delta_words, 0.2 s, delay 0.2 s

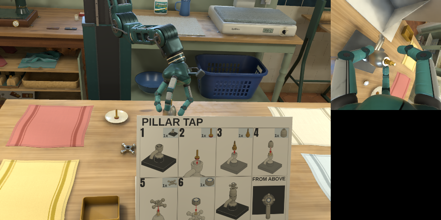R 51 546 832, -17 73 -66, -93 -34 -14, 64, tips 0 -40 153, 34 20 152, -35 20 152. Base. Camera 716, 4 55 83, 100 -7 0

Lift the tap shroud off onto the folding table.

R down 3 near 1 tipaway 0 close 10t500502500i498499500m502499500 B500500500
